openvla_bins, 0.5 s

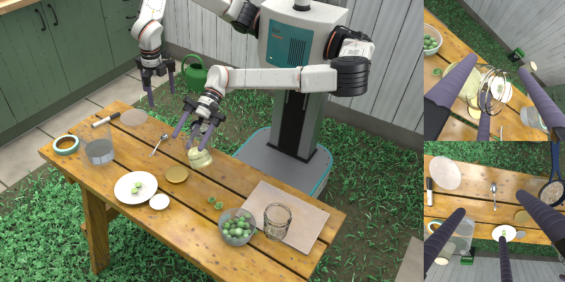R -201 -170 1313, 2 75 66, 94 -24 24, 105. L -76 7 1129, -44 86 -24, -72 -50 -47, 86. Camera 1725, -1 -74 -68

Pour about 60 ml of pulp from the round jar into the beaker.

91 114 135 130 128 127 230 157 66 176 84 162 110 101
